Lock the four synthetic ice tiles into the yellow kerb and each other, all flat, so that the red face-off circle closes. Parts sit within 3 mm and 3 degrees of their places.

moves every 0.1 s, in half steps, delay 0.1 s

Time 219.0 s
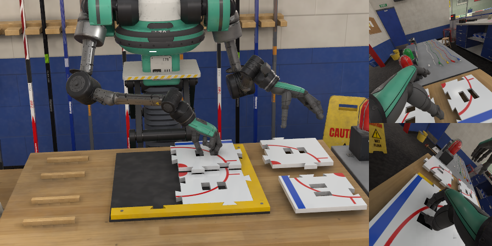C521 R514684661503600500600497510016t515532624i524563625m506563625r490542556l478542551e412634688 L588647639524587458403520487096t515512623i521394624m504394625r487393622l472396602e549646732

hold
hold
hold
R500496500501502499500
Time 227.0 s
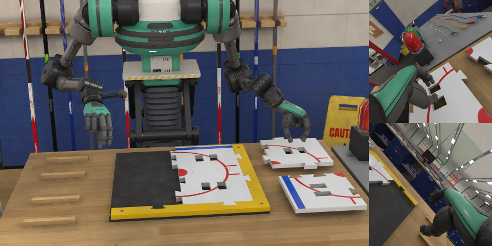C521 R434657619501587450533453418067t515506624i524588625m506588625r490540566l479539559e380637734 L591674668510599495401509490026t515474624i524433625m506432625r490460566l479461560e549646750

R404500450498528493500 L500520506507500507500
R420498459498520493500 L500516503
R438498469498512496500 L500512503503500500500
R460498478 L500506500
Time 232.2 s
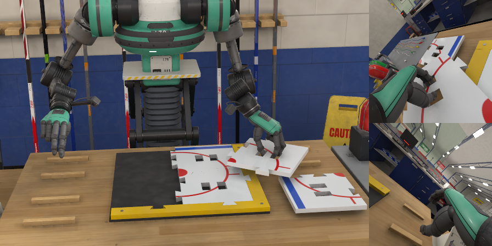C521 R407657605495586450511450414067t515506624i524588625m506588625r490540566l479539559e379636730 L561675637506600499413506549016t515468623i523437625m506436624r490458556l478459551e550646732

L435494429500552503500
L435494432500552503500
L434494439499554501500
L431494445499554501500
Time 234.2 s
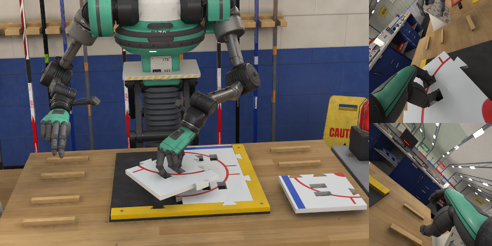C521 R407657605495586450511450414067t515506624i524588625m506588625r490540566l479539559e379636730 L485676610499600499586501552016t515468623i523437625m506436624r490458556l478459551e546631694

L441508501501548501500
L450510497500540500500
L464508494500530500500
L477506495499520501500
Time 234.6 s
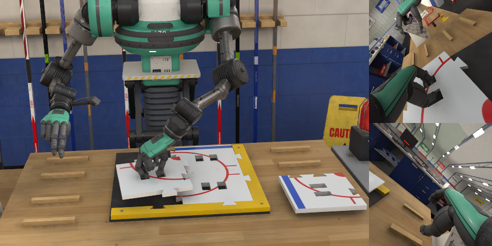C521 R407657605495586450511450414067t515506624i524588625m506588625r490540566l479539559e379636730 L472679610499600500598501518016t515468623i523437625m506436624r490458556l478459551e534624684

L490506499499510501500
L497508500500504500500
hold
L500498500
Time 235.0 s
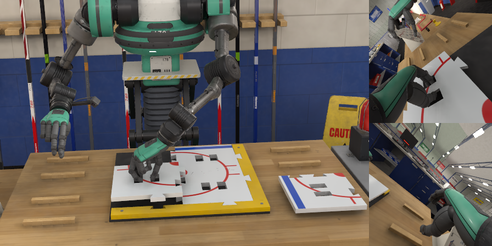C521 R407657605495586450511450414067t515506624i524588625m506588625r490540566l479539559e379636730 L469681609498600500600501508016t515468623i523437625m506436624r490458556l478459551e528620681

hold
hold
L501504501499500501500
L500510500500500503500
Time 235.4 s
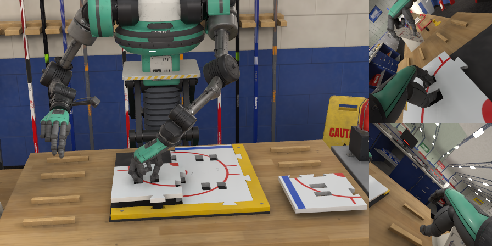C521 R407657605495586450511450414067t515506624i524588625m506588625r490540566l479539559e379636730 L469681609498600501600501508016t515468623i523437625m506436624r490458556l478459551e528620681

L500512500500500503500e501492496
L499508499e503492494
L503508500e503496497
L500502500500498503500
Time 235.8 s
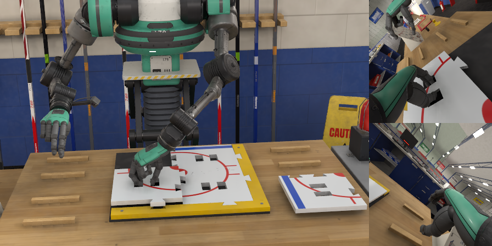C521 R407657605495586450511450414067t515506624i524588625m506588625r490540566l479539559e379636730 L469685609497600500600503508016t515468623i523437625m506436624r490458556l478459551e528619681

hold
L500496500
hold
hold
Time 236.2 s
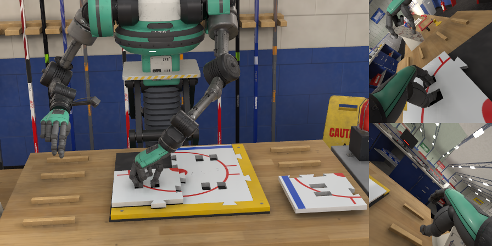C521 R407657605495586450511450414067t515506624i524588625m506588625r490540566l479539559e379636730 L469685609496600500600504508016t515468623i523437625m506436624r490458556l478459551e528619681

hold
hold
hold
hold
hold
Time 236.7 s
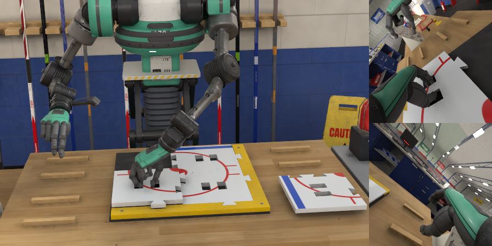C521 R407657605495586450511450414067t515506624i524588625m506588625r490540566l479539559e379636730 L469685609496600500600504508016t515468623i523437625m506436624r490458556l478459551e528619681

L499496501499502499500
hold
L500498500
L501502501
L501502501e503496497
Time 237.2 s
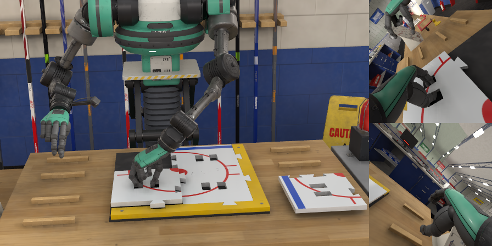C521 R407657605495586450511450414067t515506624i524588625m506588625r490540566l479539559e379636730 L469686609497600500600503508016t515468623i523437625m506436624r490458556l478459551e528619681

L500500500e504494496
L501498499e504496496
Le503500500
hold
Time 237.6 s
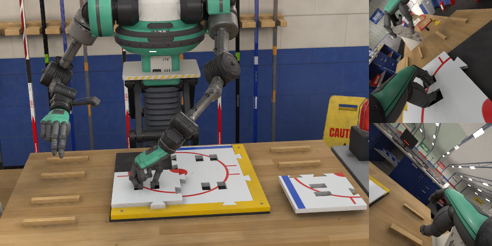C521 R407657605495586450511450414067t515506624i524588625m506588625r490540566l479539559e379636730 L469687609496600500600504507016t515468623i523437625m506436624r490458556l478459551e528618680

hold
hold
L499502501
L499506501
L500508500
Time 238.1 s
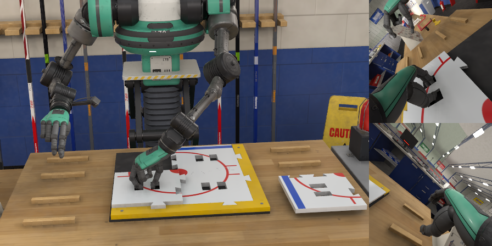C521 R407657605495586450511450414067t515506624i524588625m506588625r490540566l479539559e379636730 L469687609496600500600504508016t515468623i523437625m506436624r490458556l478459551e528618680

L500506500e498492496
L500506500e500492494
Le500496497
hold
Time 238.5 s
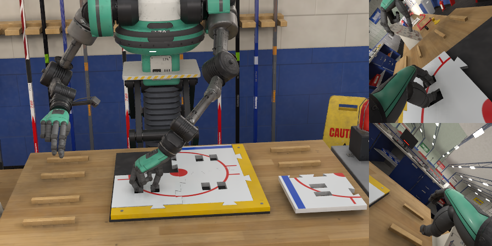C521 R407657605495586450511450414067t515506624i524588625m506588625r490540566l479539559e379636730 L469690609496600500600504507016t515468623i523437625m506436624r490458556l478459551e527617680

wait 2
L501500501t501480493i499511497m499509497r500499500l500499500
Lt500493498i500504499m500503499l500499500
Lt500501500i500499500m500499500r500501500l500501500
L500500500t500501500i500499500r500501500l500501500
Lt500501500i500498500m500498500
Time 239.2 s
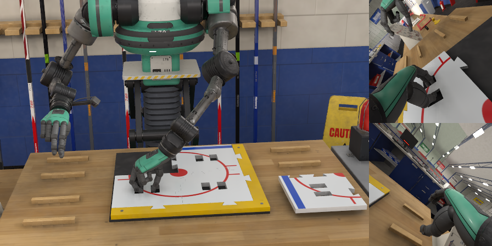C521 R407657605495586450511450414067t515506624i524588625m506588625r490540566l479539559e379636730 L469690609496600500600504507019t515470624i523435625m506435625r490458556l478459551e527617680

Lt500501500i500498500m500498500
hold
L500498500i499500500e507494496
Li500501500e508494494
L500498500t500502500r500500501l501500501
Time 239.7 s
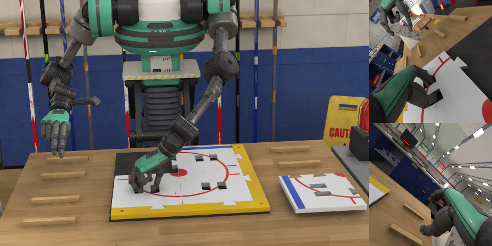C521 R407657605495586450511450414067t515506624i524588625m506588625r490540566l479539559e379636730 L469690609496600500600504507022t515471624i523433625m506433624r490459556l478459551e527616679

L497496500i501500500m500501500r500501502
Li500499500r500501504l501500502
Lt500501500m500500501l501502503
Lt500501501i500499500r500501503l500501505
